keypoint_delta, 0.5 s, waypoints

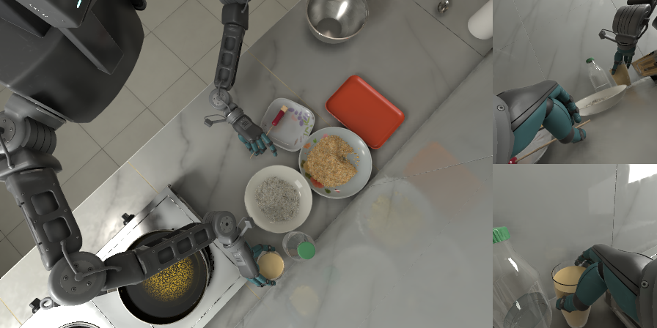R 67 962 -141, 68 73 -11, 2 -17 -98, 75, tips 25 5 124, 21 101 124, 2 88 127, -15 79 123. L 36 1025 213, 39 69 -61, -57 70 43, 9, tips 15 -18 124, 20 -41 116, 5 -43 114, -13 -107 122. Base. Camera 1062, 0 99 17, 100 0 0

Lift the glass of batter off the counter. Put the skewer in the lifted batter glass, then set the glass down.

R500499499500497485499503515t495544490i501495501m502483498r503482496 L480499488528502521536495525t499501500i500501500m500500500 B500500500
